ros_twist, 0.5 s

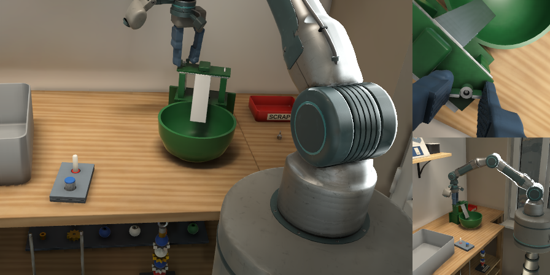R 621 363 205, 0 1 -100, -53 85 1, 32. Base. Camera -701 149 741, 86 8 -50, 14 -99 9

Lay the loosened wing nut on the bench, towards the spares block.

twist: {linear: {x: -0.007, y: -0.010, z: 0.001}, angular: {x: 0.00, y: 0.00, z: 0.74}}
gripper: {position: 0.022}
cmd_vel: {linear: {x: 0.000, y: 0.000}, angular: {z: 0.000}}
